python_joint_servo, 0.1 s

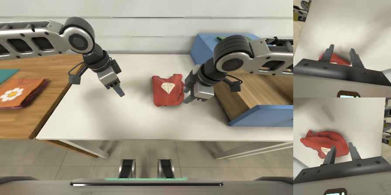R joints 98 56 -99 131 81 -76 -6, 375 -166 891, 22 11 -97, -97 16 -20, 40. L joints 98 47 -95 120 93 -75 11, 393 114 913, 11 -21 -97, 88 48 0, 51. Torso joints 339. Base. Head 0 52. Camera 115 0 1206, 62 0 -78, 0 -100 0
right.servo_j([1.716, 0.984, -1.731, 2.282, 1.415, -1.320, -0.103])
right.gripper.move(0.040)
left.servo_j([1.716, 0.816, -1.655, 2.089, 1.627, -1.311, 0.199])
left.gripper.move(0.051)
torso.move(0.339)
base.move(0.000, 0.000, 0.000)
head.move(0.001, 0.900)

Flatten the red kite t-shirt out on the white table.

right.servo_j([1.733, 1.088, -1.716, 2.216, 1.536, -1.312, -0.214])
right.gripper.move(0.043)
left.servo_j([1.705, 0.727, -1.642, 2.043, 1.628, -1.306, 0.182])
left.gripper.move(0.047)
